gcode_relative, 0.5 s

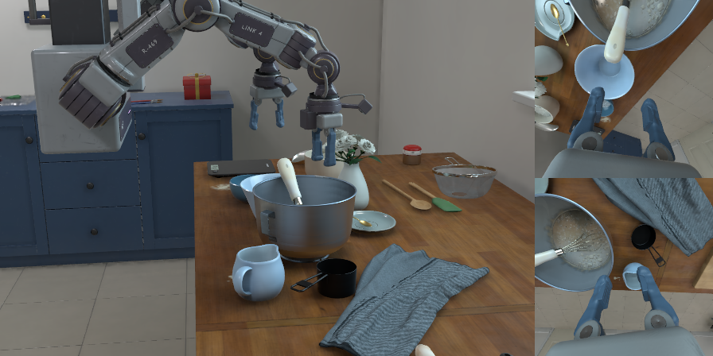R 485 -210 1016, 1 0 -100, 31 -95 1, 36. L 401 74 1031, -2 8 -100, -97 -26 0, 52. Base. Camera 236 -1497 1351, 10 96 -28, 99 -11 -1

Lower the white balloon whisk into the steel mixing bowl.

G4 P0
